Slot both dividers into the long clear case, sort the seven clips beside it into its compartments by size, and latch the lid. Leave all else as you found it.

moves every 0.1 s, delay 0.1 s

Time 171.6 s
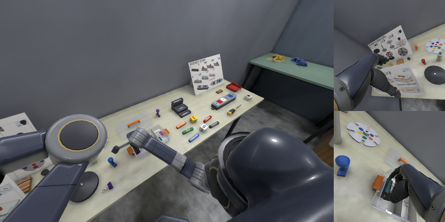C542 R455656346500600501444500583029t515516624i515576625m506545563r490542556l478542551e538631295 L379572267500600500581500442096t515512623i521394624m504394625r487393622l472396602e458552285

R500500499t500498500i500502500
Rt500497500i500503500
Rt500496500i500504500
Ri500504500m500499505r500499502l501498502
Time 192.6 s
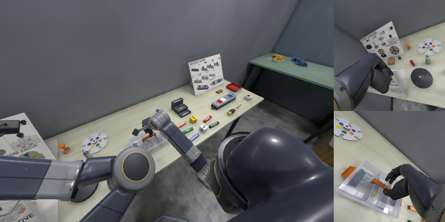C542 R478640359498600502445498583024t515527625i524566626m506566626r490541559l478541554e547630296 L397593286503600500589498454000t521456580i517453624m506456574r490460566l478461560e487578274

R543507521500501510500r500500504l500500503 L528532528501493499500e527528473
R548512523500500511500r500500502l500500502 L528533529501493499500
R548513523500500512500r500500502 L528533529501494498500
R545512522500500511500r500500502 L528532528501494498500
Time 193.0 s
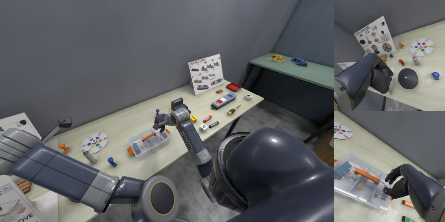C542 R496643369483599501446490584015t515531625i524562626m506562626r490541564l478540558e549633286 L409607299505600501593496463000t521456580i517453624m506456574r490460566l478461560e497589263

R540511520501500510500l501500501 L528532528501493498500
R527511513501500506500r500499501 L528533528501493498500e508511484
R514511506500500503500 L528533528501493498500e506508487
R504507501 L528532527501493498500e503508490
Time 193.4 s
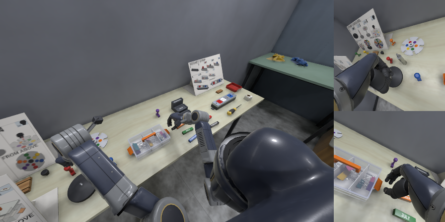C542 R510648377471596501448483584015t515531625i524561626m506562626r490540566l479539559e550633284 L422622312507600503596494472000t521456580i517453624m506456574r490460566l478461560e501595255

R501502499 L528532527501493498500e500507494
L528532528501493499500e498505498
L528532528502494499500e496504501
L527531526502494498500e494503504
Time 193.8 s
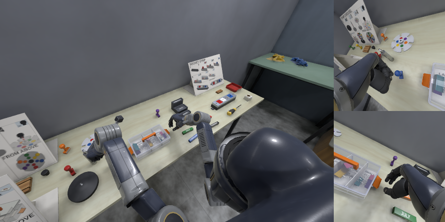C542 R511650377470595501448483584015t515531625i524561626m506562626r490540566l479540559e550633284 L435637325508600504598493482000t521456580i517453624m506456574r490460566l478461560e500598254

L524528523501494498500e493502507
L515522515501496499500e494502506
L507516507
L502508501
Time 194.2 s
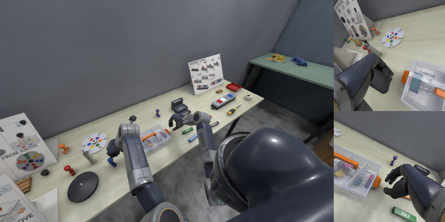C542 R511650377470595501448483584015t515531625i524561626m506562626r490540566l479540559e550633284 L443648334510599506599491489000t521456580i517453624m506456574r490460566l478461560e498599255

hold
hold
hold
hold
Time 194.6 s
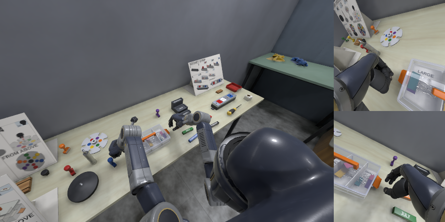C542 R511650377470595501448483584015t515531625i524561626m506562626r490540566l479540559e550633284 L444649334510599507599491489000t521456580i517453624m506456574r490460566l478461560e498599255

hold
R499499499 L500499499
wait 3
R500506498 L500505499
R501514498500501500500 L500512499
R501519498 L500517498
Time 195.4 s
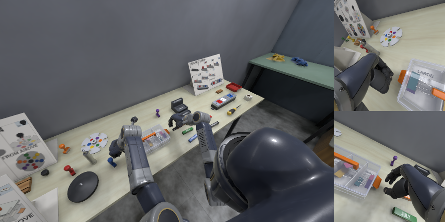C542 R511652377470595501448483584015t515531625i524561626m506562626r490540566l479540559e550633283 L444651334510599507599491489000t521456580i517453624m506456574r490460566l478461560e497600255

R500519499 L500518499
R500516499 L500516499
R500511499 L500513499
R500506498 L500508499
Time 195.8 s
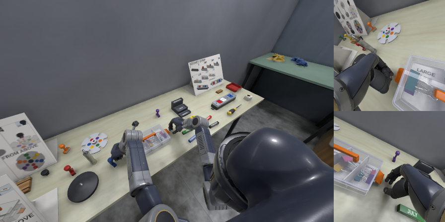C542 R511660377470595501449483584015t515531625i524561626m506562626r490540566l479540559e548634281 L444659334510599506599491489000t521456580i517453624m506456574r490460566l478461560e495603254

L500504498
R497499497
R494499495
R493499494 L500499499
